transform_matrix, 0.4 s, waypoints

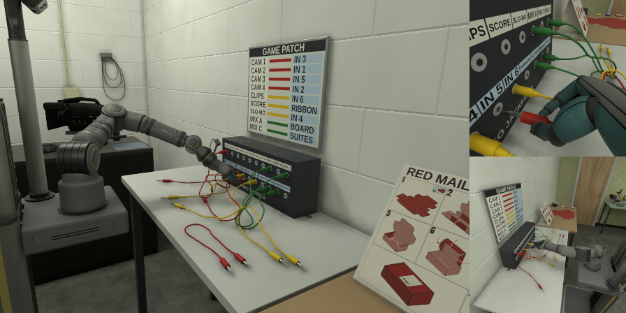R 599 -47 73, 67 2 -74, -3 -100 -6, 4, tips 14 26 104, 14 47 105, 5 38 53. Base. Camera -21 -1065 459, 50 83 -24, 86 -51 1
matrix: 0.738 -0.034 0.673 0.599 -0.069 -0.997 0.025 -0.047 0.671 -0.065 -0.739 0.073; gripper: 0.004; thumb: 0.014 0.026 0.104; index: 0.014 0.047 0.105; middle: 0.005 0.038 0.053
base: 0.000 0.000 0.000

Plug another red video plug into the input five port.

matrix: 0.743 -0.058 0.667 0.608 -0.084 -0.996 0.007 -0.046 0.664 -0.061 -0.745 0.072; gripper: 0.000; thumb: 0.017 0.044 0.098; index: 0.017 0.029 0.096; middle: 0.005 0.037 0.054
